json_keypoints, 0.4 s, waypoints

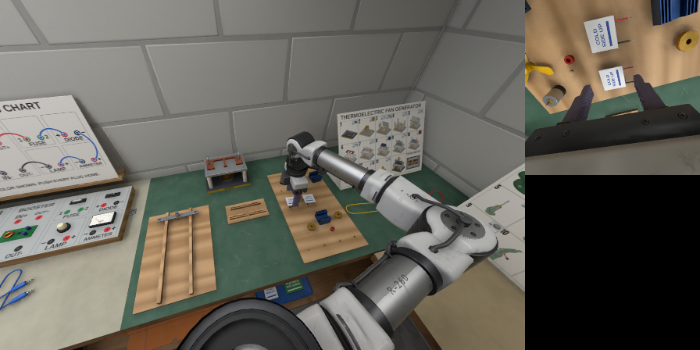R 694 -192 44, 0 0 -100, -100 -4 0, 66. Base. Camera 252 -12 589, 72 -11 -69, -15 -99 0
{"arm": {"points": [693.5, -191.9, 163.6, 736.7, -190.3, 43.7, 650.8, -193.3, 43.5]}, "base": [0.0, 0.0, 0.000]}

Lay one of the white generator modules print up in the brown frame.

{"arm": {"points": [692.4, -193.1, 142.3, 735.6, -191.4, 22.5, 649.7, -194.6, 22.2]}}
